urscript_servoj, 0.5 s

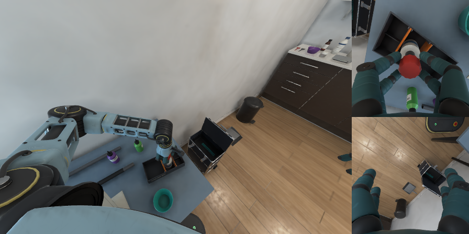R joints 18 107 -5 110 -70 97 108, 370 -434 1195, 0 0 -100, 0 100 0, 112, tips 19 -66 131, 19 66 131, -19 66 131, -19 -66 131. L joints 66 49 -94 121 -116 80 -117, 355 145 918, 0 0 -100, -98 21 0, 29, tips 19 22 131, 19 -22 131, -19 -23 130, -19 23 131. Torso joints 801. Base. Head 18 48. Camera 128 23 1500, 63 21 -74, 31 -95 0
servoj([0.3179, 1.8650, -0.0947, 1.9212, -1.2252, 1.6881, 1.8810]) # right
rq_move(0) # right
set_thumb([0.019, -0.066, 0.131]) # right
set_index([0.019, 0.066, 0.131]) # right
set_middle([-0.019, 0.066, 0.131]) # right
set_ring([-0.019, -0.066, 0.131]) # right
servoj([1.1456, 0.8625, -1.6401, 2.1200, -2.0174, 1.3900, -2.0478]) # left
rq_move(189) # left
set_thumb([0.019, 0.022, 0.131]) # left
set_index([0.019, -0.022, 0.131]) # left
set_middle([-0.019, -0.023, 0.130]) # left
set_ring([-0.019, 0.023, 0.131]) # left
set_torso([0.801])
set_base([0.000, 0.000, 0.0000])
set_head([0.3122, 0.8386])

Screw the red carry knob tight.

servoj([1.0088, 0.8669, -1.4958, 2.1201, -2.0649, 1.4568, -0.8769]) # left
rq_move(184) # left
set_thumb([0.019, 0.024, 0.131]) # left
set_index([0.019, -0.023, 0.131]) # left
set_middle([-0.019, -0.024, 0.131]) # left
set_base([0.000, 0.000, -0.0004])
